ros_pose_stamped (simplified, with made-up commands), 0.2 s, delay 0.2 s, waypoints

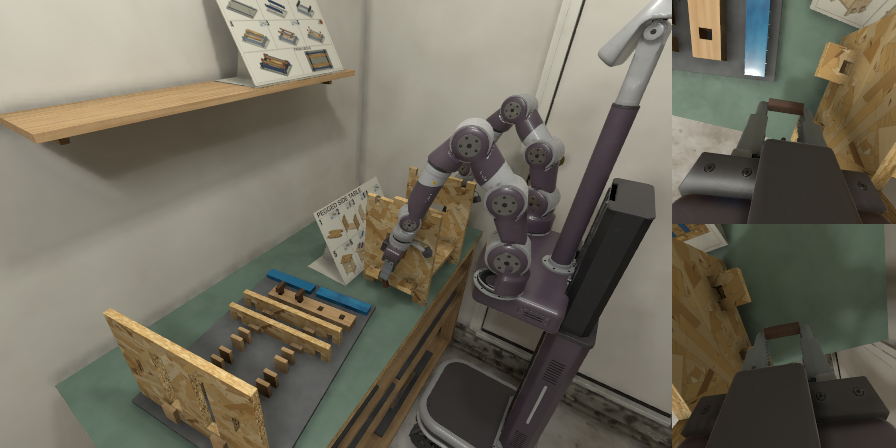R 373 -250 959, 23 -2 -97, -10 -100 0, 39. L 374 247 963, 23 2 -97, 11 -99 1, 39. Base. Camera -28 1044 1678, 52 -68 -52, -79 -61 0
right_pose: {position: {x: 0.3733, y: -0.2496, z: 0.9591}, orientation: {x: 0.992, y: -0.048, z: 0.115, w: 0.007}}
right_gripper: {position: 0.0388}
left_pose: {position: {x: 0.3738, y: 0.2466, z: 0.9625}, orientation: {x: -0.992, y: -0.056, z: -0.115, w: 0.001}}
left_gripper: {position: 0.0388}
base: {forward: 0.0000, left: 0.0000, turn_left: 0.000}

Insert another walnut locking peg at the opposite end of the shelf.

right_pose: {position: {x: 0.3915, y: -0.2526, z: 0.9642}, orientation: {x: 0.976, y: -0.090, z: 0.198, w: 0.020}}
right_gripper: {position: 0.0288}
left_pose: {position: {x: 0.3930, y: 0.2512, z: 0.9678}, orientation: {x: -0.974, y: -0.092, z: -0.204, w: 0.019}}
left_gripper: {position: 0.0288}
base: {forward: 0.0001, left: 0.0000, turn_left: 0.000}
